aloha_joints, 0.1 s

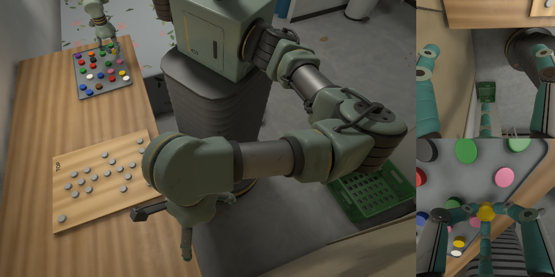R joints 85 120 -105 112 -119 84 -7, 138 -611 834, 0 0 -100, -91 42 0, 26, tips 0 -21 146, 18 11 146, -18 10 146. L joints 118 51 -103 92 -115 122 -92, 495 329 1078, 0 0 -100, 0 -100 0, 142, tips 0 82 147, 71 -41 147, -71 -41 147. Torso joints 333. Base. Camera 557 441 1574, -37 -37 -85, -66 75 -4
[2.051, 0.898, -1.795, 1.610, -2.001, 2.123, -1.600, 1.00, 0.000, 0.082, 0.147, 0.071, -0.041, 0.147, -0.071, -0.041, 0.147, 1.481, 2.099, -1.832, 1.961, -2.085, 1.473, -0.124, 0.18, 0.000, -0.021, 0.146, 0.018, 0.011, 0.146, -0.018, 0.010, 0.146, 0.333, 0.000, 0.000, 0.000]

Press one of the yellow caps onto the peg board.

[2.049, 0.897, -1.795, 1.609, -2.001, 2.122, -1.600, 1.00, 0.000, 0.082, 0.147, 0.071, -0.041, 0.147, -0.071, -0.041, 0.147, 1.467, 2.028, -1.722, 2.076, -2.122, 1.596, -0.030, 0.08, 0.000, -0.011, 0.142, 0.005, 0.003, 0.141, -0.006, 0.004, 0.140, 0.333, 0.000, 0.000, 0.000]
